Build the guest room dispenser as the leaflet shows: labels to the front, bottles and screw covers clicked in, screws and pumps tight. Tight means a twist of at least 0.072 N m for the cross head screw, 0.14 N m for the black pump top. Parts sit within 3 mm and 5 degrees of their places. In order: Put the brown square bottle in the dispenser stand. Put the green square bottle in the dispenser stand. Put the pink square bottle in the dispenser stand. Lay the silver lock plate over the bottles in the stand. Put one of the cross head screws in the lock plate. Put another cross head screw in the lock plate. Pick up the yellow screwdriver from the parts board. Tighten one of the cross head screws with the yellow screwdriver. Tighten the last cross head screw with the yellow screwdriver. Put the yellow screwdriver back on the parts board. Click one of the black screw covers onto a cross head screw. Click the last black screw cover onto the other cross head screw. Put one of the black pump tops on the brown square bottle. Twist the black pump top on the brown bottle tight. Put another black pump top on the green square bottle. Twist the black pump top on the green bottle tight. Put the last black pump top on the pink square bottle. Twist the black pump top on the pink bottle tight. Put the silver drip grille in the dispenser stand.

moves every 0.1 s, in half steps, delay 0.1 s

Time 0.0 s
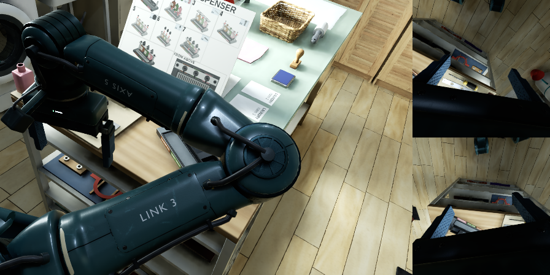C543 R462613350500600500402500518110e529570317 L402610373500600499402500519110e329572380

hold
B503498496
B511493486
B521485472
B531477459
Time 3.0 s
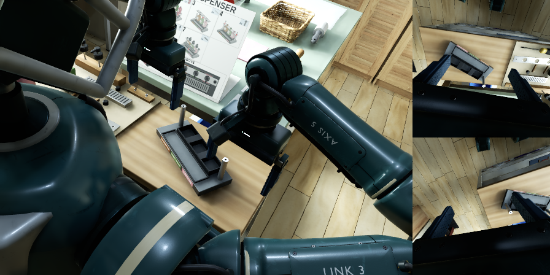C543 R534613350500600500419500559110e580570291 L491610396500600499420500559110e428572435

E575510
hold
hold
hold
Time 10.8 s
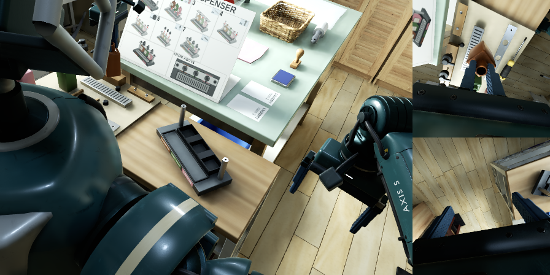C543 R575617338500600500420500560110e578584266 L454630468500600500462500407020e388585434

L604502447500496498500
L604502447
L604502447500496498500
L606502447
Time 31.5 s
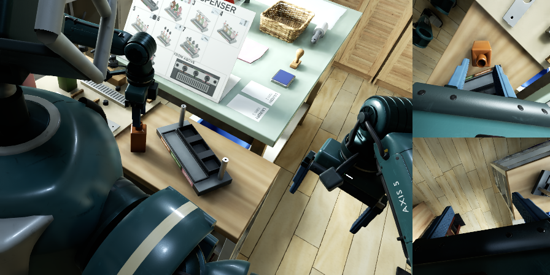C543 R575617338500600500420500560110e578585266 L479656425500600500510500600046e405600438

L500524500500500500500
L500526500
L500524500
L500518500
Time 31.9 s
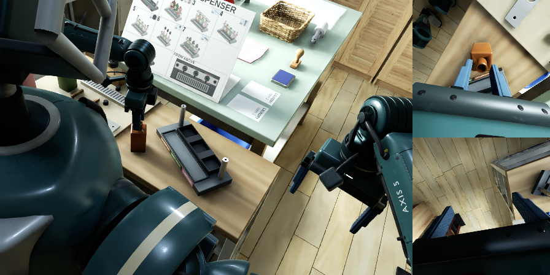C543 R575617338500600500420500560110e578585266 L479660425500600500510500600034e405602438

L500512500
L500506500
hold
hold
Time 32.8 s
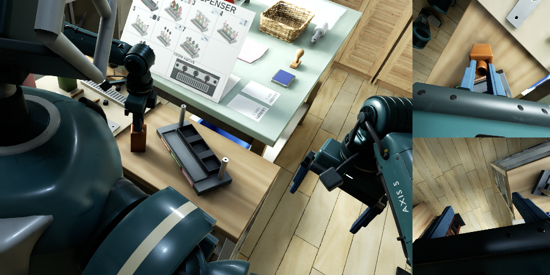C543 R575617338500600500420500560110e578585266 L479663425500600500510500600020e405603437

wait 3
L502494500500498500500
L504486502500494500500
L512476504500482500500
L522468506500468500500
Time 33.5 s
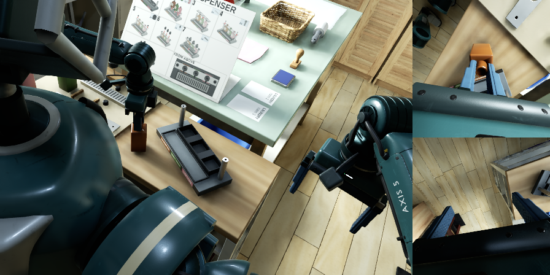C543 R575617338500600500420500560110e578585266 L479661425500600500508500600020e405603437

L534462510500450500500
L542460514498436500500
L550464516500426498500e548486502
L552472516500424498500e548482502
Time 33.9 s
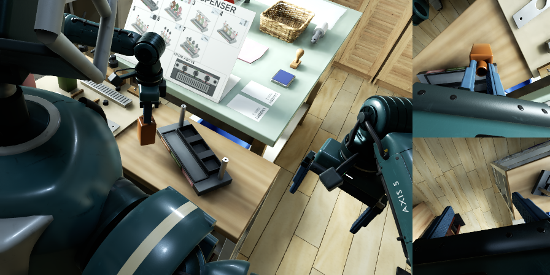C543 R575617338500600500420500560110e578585266 L485654427500600500475500597020e411601438

L554478516500422500500
L554484516500420500500
L554484516500420498500
L552490518500420498500
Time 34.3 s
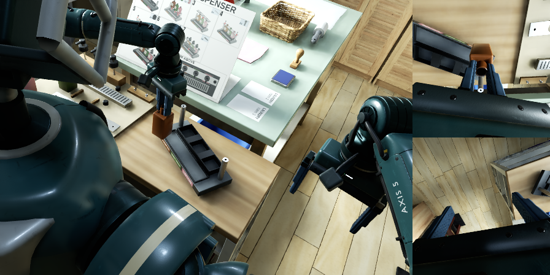C543 R575617338500600500420500560110e579586266 L497649430500600500427500569020e422598438

L554490518500420498500
L554490516500422500500
L552492516500424500500
L548496514500428500500e548490486
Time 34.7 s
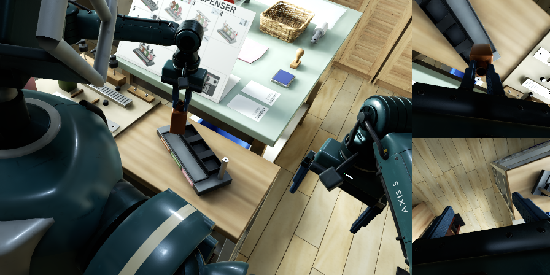C543 R575617338500600500420500560110e579586266 L508647434500600500402500518020e433598436

L540500512500438498500
L530504510500454498500
L518508506500472500500
L510508502500486500500
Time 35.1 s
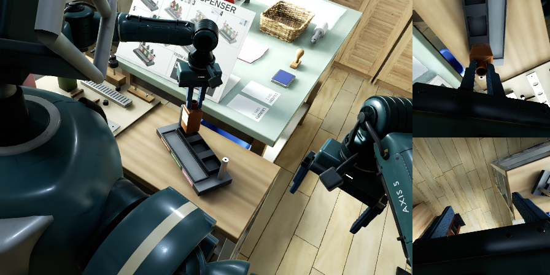C543 R575617338500600500420500560110e578585266 L516647436500600500404500474020e441597434

hold
L500502500
hold
hold
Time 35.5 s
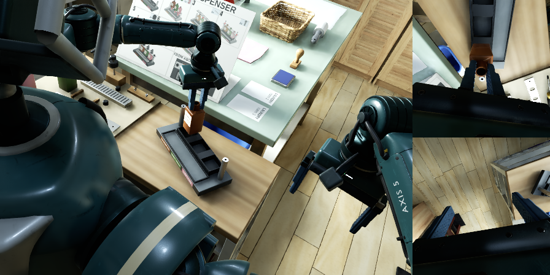C543 R575617338500600500420500560110e578585266 L518648436500600500405500468020e443597433

L498502504
L494506508
L490510510
L488514510
L492520508502500500500
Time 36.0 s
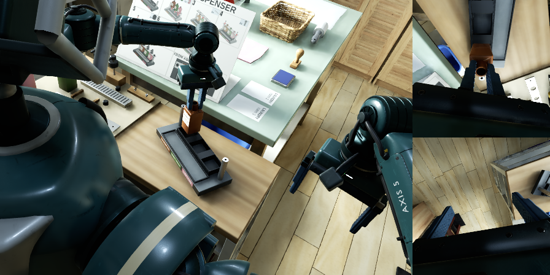C543 R575617338500600500420500560110e578585266 L516650438500600500405500468020e441598434

L496526504
L498528500
L500528500
L500524500
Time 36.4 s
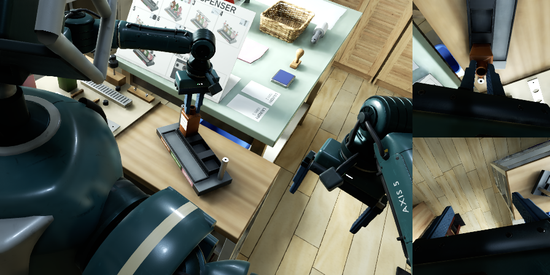C543 R575617338500600500420500560110e578585266 L515655439500600501405500468020e440601434

L500522500
L500520500
L500528502
L500530502
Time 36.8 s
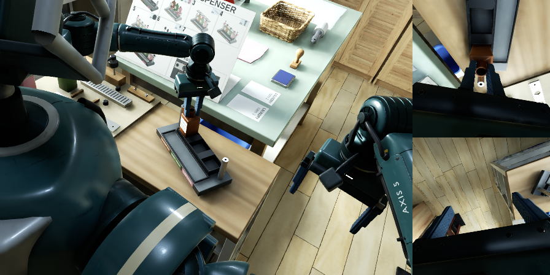C543 R574617338500600500420500560110e578585266 L515657439500600501405500468020e441602433

hold
hold
L498510502
L498494502
L498490502
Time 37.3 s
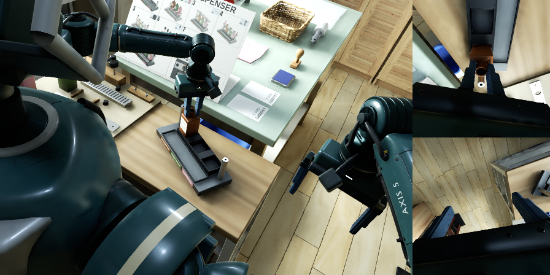C543 R574617338500600500420500560110e578585266 L515657439500600501405500468020e441602433

hold
hold
L500492502
hold
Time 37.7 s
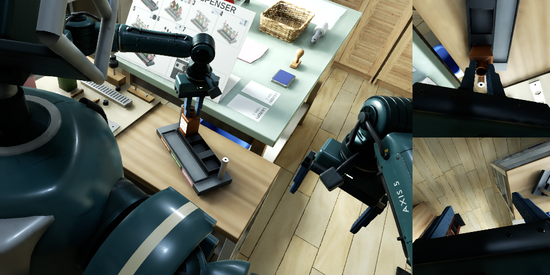C543 R575617338500600500420500560110e578585266 L515657439499600501405500468020e440602433

hold
L498496502
L498500502500500500516
hold
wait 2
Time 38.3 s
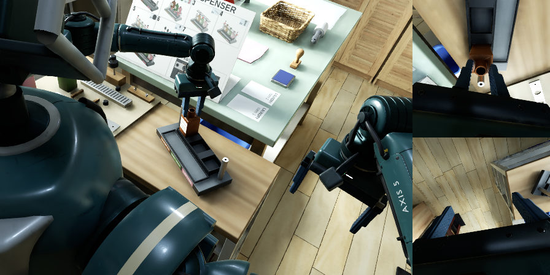C543 R575617338500600500420500560110e578585266 L515657439499600501405500468035e440602433

hold
hold
L500494500
L500486500
L500472500e500480502
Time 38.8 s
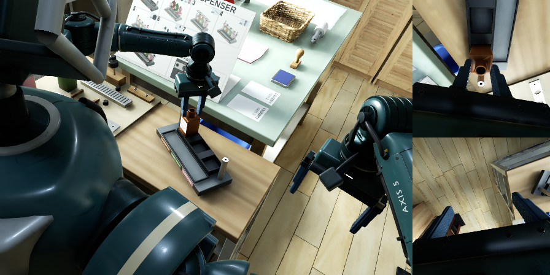C543 R575617338500600500420500560110e578585266 L515656439499600501405500468036e440602433

L496464500500498500510
L484460508500492500500
L466468516500486500500
L442480530500476500500
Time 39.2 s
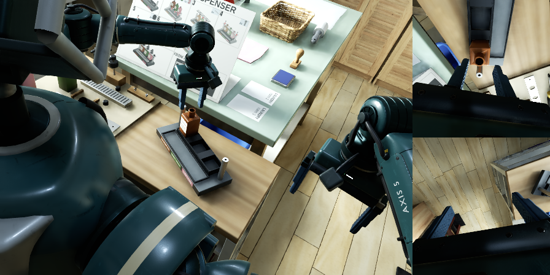C543 R575617338500600500420500560110e578585266 L513649440499600501406500465046e439598434

L420494539498468500500
L406502545498462500500
L400504549498458500500e408498513
L398506551500458500500
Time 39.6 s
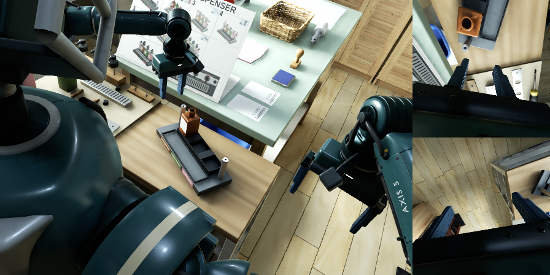C543 R575617338500600500420500560110e578585266 L496647448500600501417500444046e425598438

L400508549500458500500
L400508549500458500500
L400508549498458500500
L400506551498458500500
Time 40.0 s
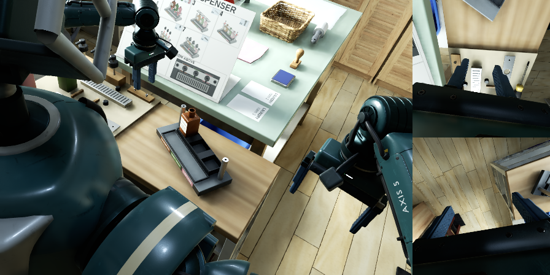C543 R575617338500600500420500560110e578585266 L475649458500600501438500421046e405599438

L400506549500458500500
L400508549500458500500e430494481
L400508549500458500500e434490479
L400506551500458500500
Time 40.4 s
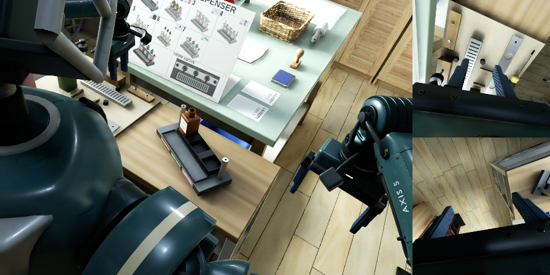C543 R575617338500600500420500560110e578585266 L455650468500600500465500406046e389599434

L400506551500460500500
L400508549500460500500
L400508549500458500500
L412506543500462500500
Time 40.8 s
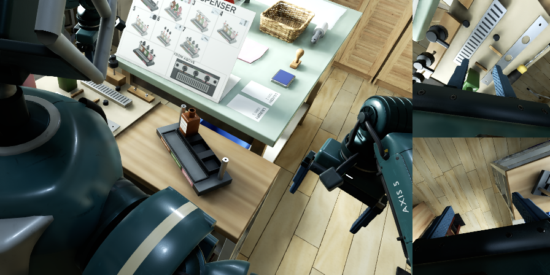C543 R575617338500600500420500560110e578585266 L434652478500600500494500400046e378598429

L424504539500468500500
L446504526500478500500
L464502516500486502500
L484502508
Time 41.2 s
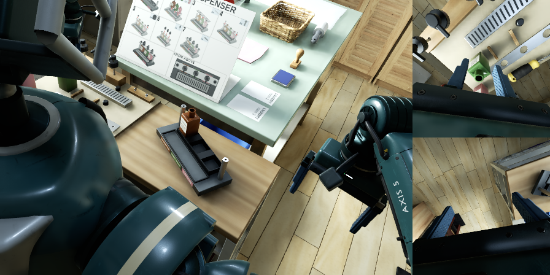C543 R575617338500600500420500560110e578585266 L419653485501600500514500401046e372598426

hold
hold
hold
L494500498
L486500494
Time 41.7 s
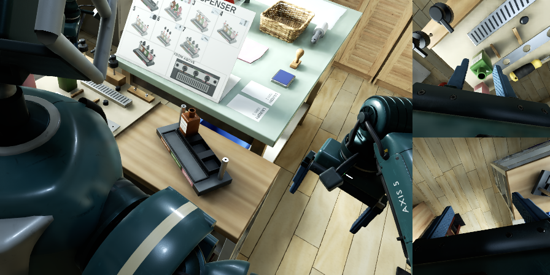C543 R575617338500600500420500560110e578585266 L418653486500600500516500401046e372598426

L476502488
L470504484500500498488
L472512486
L478520490
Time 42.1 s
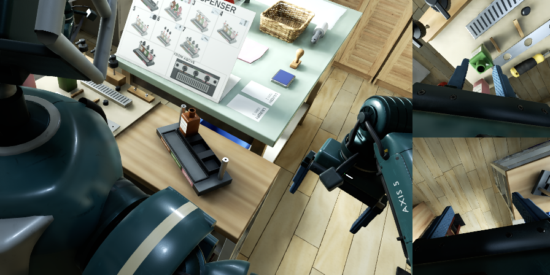C543 R575617338500600500420500560110e578585266 L413654483501600500516500401041e368597424

L488528494
L496528498
L498524500
L500516502
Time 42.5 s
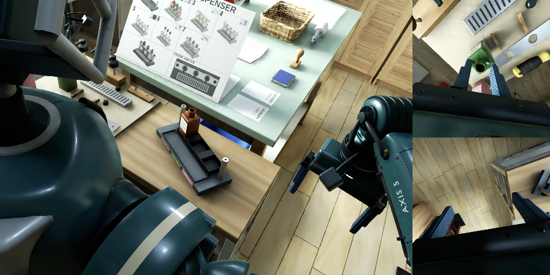C543 R575617338500600500420500560110e578585266 L411659482501600500516500401034e366598422

L500508500
hold
L500500500
hold
L500500500500500500466
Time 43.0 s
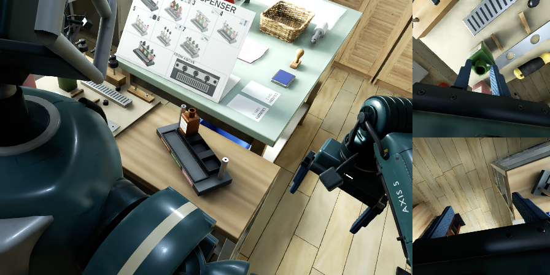C543 R575617338500600500420500560110e578585266 L411660482501600500516500401034e366598422

hold
L500500500
hold
hold
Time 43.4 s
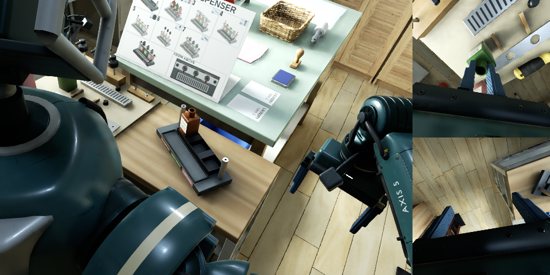C543 R575617338500600500420500560110e578585266 L411660482501600500516500401020e366598422

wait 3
L500492500
L504482498500502500500
L514468492500512500500
L528460484500528502500
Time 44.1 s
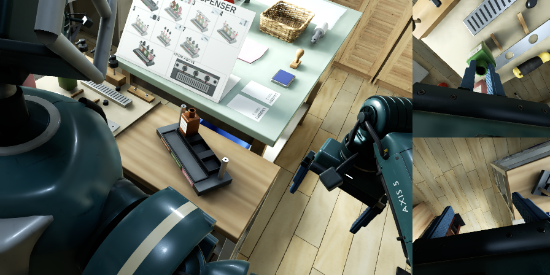C543 R575617338500600500420500560110e578585266 L411658482501600500515500401020e366598422

L552458474502548500500e510490510
L572460463500564500500e518490514
L584466455500576500500e524494518
L592470451500586500500e534498524
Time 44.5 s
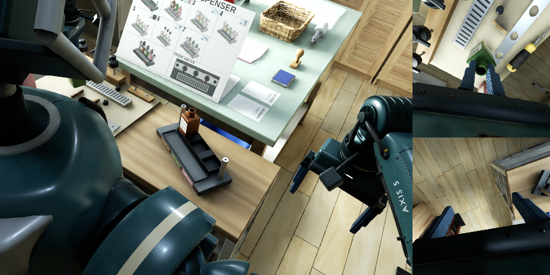C543 R575617338500600500420500560110e578585266 L423650476500600500477500403020e368596423

L594474451500588500500e540500526
L596474451500588500500e546498528
L596474449500588500500
L594474449500588500500
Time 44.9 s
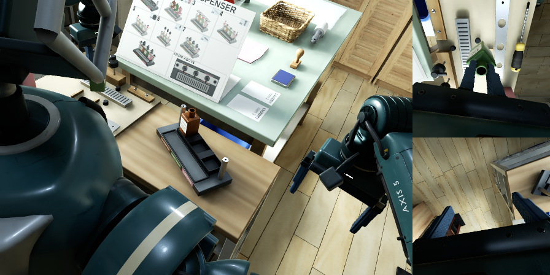C543 R575617338500600500420500560110e578585266 L443644466500600500424500435020e376596428

L594472451500586500500
L596472451500588500500
L594474451500586500500e576488525
L594474451500586500500
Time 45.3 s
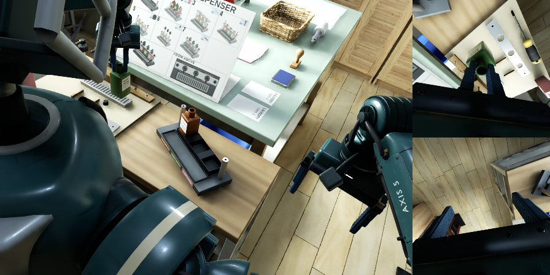C543 R575617338500600500420500560110e578585266 L465638455500600499400500500020e393595436

L594474451500588500500
L594474451500588500500
L594474451500588500500
L594472449502588498500
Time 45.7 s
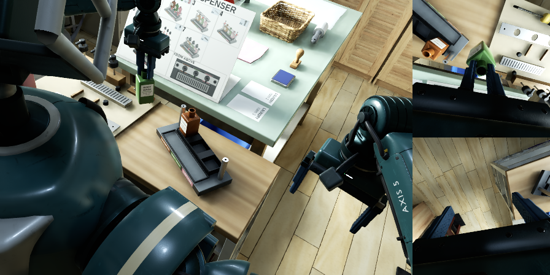C543 R575617338500600500420500560110e578585266 L482633446500600499415500553020e407593438

L594474451502586498500e592480495
L592478453500584500500e588480489
L592482453500584500500e592482483
L588488453500582500500
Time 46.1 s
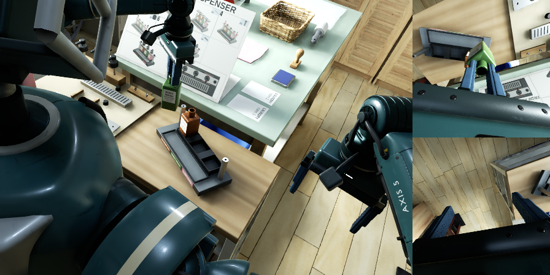C543 R575617338500600500420500560110e578585266 L504627435499600499469501595020e431589437

L584496455502580500500
L580502459502576498500
L568522465502562498500
L550542476500546500500
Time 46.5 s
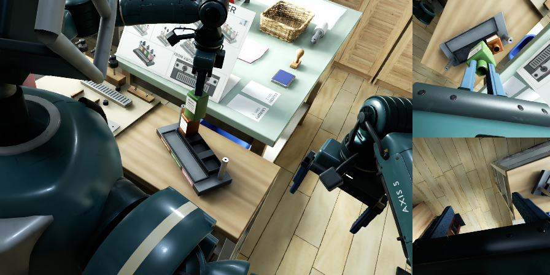C543 R575617338500600500420500560110e578585266 L520629426499600500521500598020e447589431

L528562486500526500500
L512572494500512500500
L504570498e494528502
L502560500
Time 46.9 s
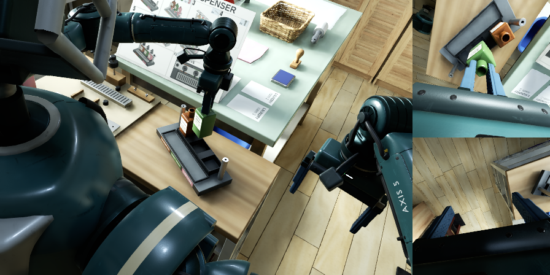C543 R575617338500600500420500560110e578585266 L524642424499600500534501594020e450595430

L500542500
L500526500
hold
hold
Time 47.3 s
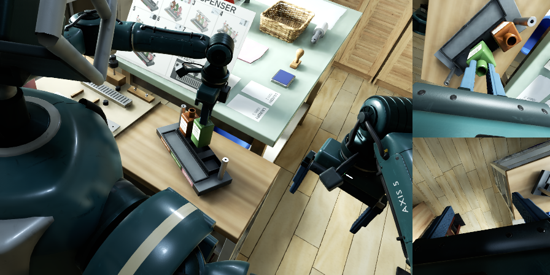C543 R575617338500600500420500560110e578585266 L524649424499600500534501594020e450598430

L500500500
hold
Re500492498
L500504498
L502510498
L502520498502502502500
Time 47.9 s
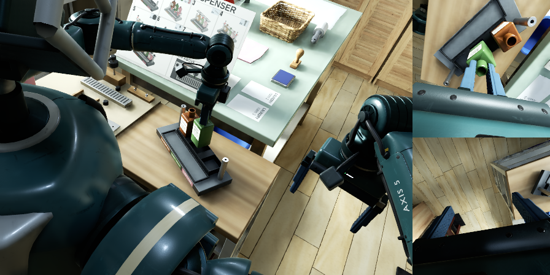C543 R575617338500600500420500560110e578584266 L524649424499600500533501594020e450598430

L502524498
L502528498
L500528500
L500526500
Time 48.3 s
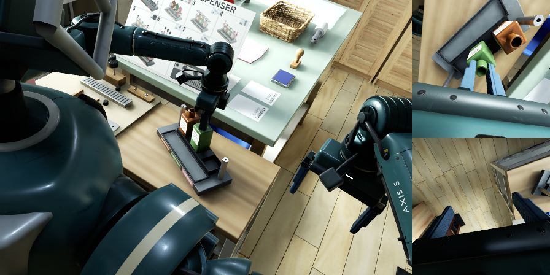C543 R575617338500600500420500560110e578584266 L525654424498600501534500594020e451600429

L500524500
L500522500
L500528500
L500530502
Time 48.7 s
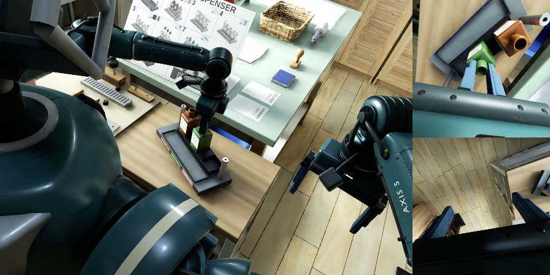C543 R574617338500600500420500560110e578584266 L525657424498600501534500594020e451601429

hold
L498524500
hold
hold
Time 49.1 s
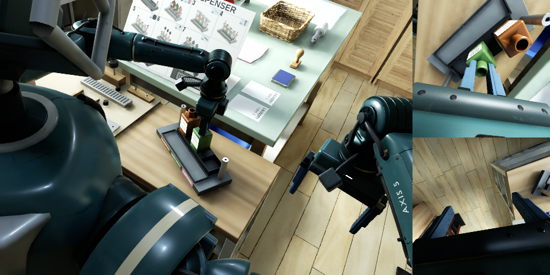C543 R574617338500600500420500560110e578584266 L525658424499600501534500594020e451602429

L498506500
L498492500
L498490500
hold
hold
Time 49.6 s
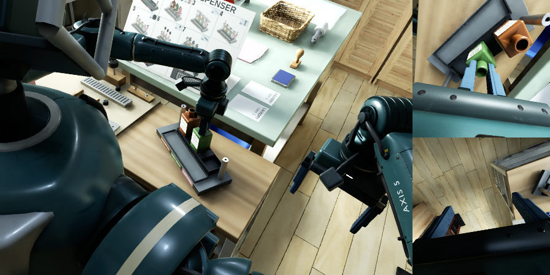C543 R575617338500600500420500560110e578585266 L525658424499600501534500594020e450602429

L498492500
L498494500
hold
hold
L498496500
L498500500500500500516
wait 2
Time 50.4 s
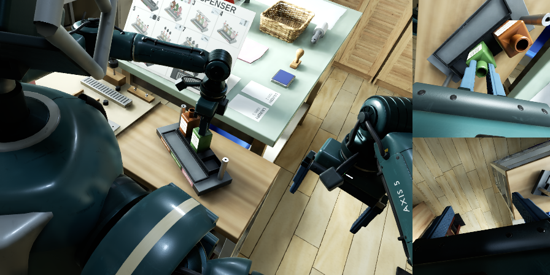C543 R575617338500600500420500560110e578584266 L525658424499600501534500594023e450602429

hold
hold
hold
L502494500
L500486500
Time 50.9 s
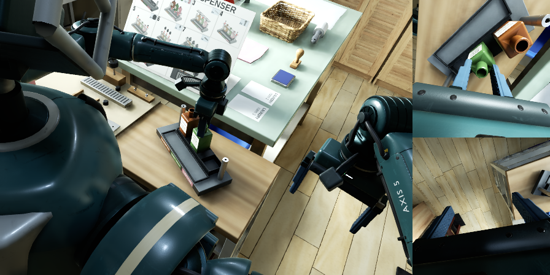C543 R575617338500600500420500560110e578584266 L525658424498600501534500594036e450602429

L492474504500498500500
L478466508500494500510
L456464514500488500500e460478522
L434470520500484500500
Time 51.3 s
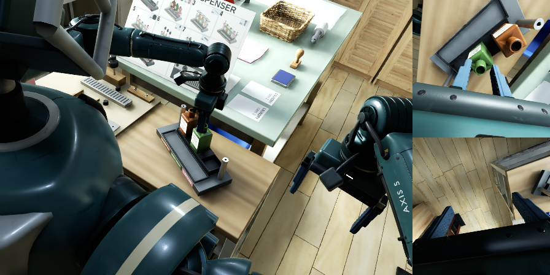C543 R575617338500600500420500560110e578585266 L522652425499600501531500595042e446599431

L412482529500478500500
L398496533498474500500
L390502537498470500500
L390504537498470500500
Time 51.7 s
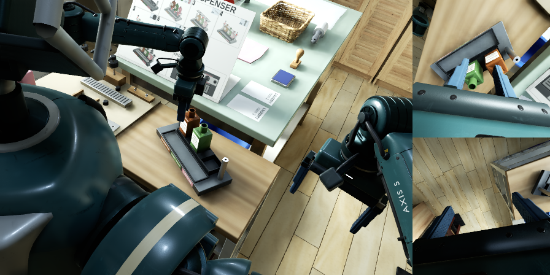C543 R575617338500600500420500560110e578585266 L506649430499600501518500598046e432598436

L388504539500470502500e388498507
L386504539500470502500e384496499
L386504539500470500500e386492491
L384506539498470500500
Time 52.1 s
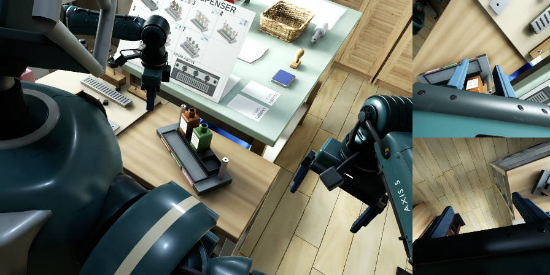C543 R575617338500600500420500560110e578584266 L483649438499600500496499600046e408598438

L384502539498470500500
L382504539498470500500
L382504539500470500500
L382506539500470502500
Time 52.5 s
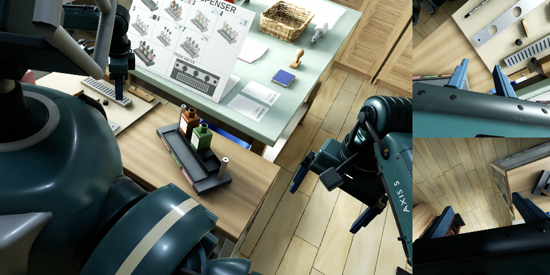C543 R575617338500600500420500560110e578584266 L458650446500600499474501597046e384597432

L382504539500470502500
L384504541500470500500
L382504541500470500500
L382504541500470500500
